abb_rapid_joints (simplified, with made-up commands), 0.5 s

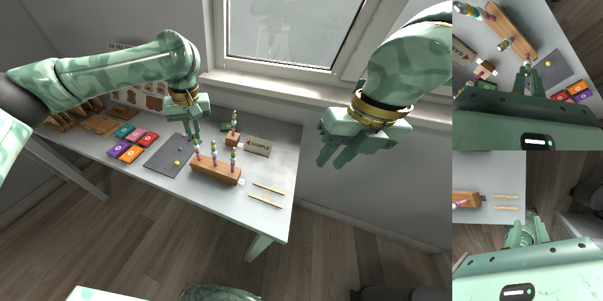R joints 136 47 -108 121 -100 101 -142, 440 -188 212, 0 1 -100, 0 -100 -1, 26. L joints 108 36 -86 100 134 -118 -57, 530 157 167, 0 0 -100, -33 94 0, 11. Torso joints 206. Base. Camera 205 11 477, 66 9 -74, 14 -99 0
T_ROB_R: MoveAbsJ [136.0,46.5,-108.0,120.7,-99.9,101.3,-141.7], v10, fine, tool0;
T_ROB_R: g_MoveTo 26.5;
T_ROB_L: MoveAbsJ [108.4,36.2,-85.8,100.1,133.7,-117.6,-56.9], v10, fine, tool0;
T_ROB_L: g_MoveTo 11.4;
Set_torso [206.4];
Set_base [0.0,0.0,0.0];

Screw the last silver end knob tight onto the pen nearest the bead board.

T_ROB_L: MoveAbsJ [99.1,35.1,-73.3,100.8,134.7,-130.3,-110.2], v100, fine, tool0;
T_ROB_L: g_MoveTo 7.4;
